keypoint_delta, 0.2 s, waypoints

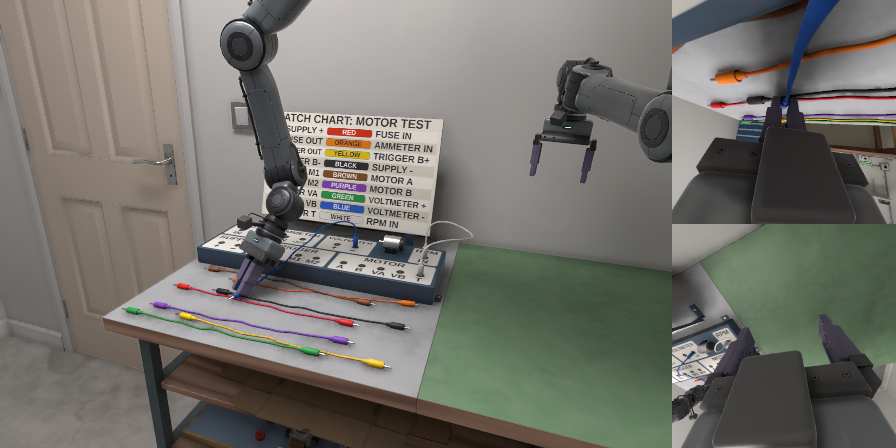R 510 232 979, -2 100 2, 86 2 -51, 94. L -205 468 861, -44 81 -39, 66 0 -75, 11. Base. Camera 1353, 0 34 94, 100 -1 0

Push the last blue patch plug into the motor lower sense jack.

R500501500501500499500498498 L500480500493500508507500492 B500500500
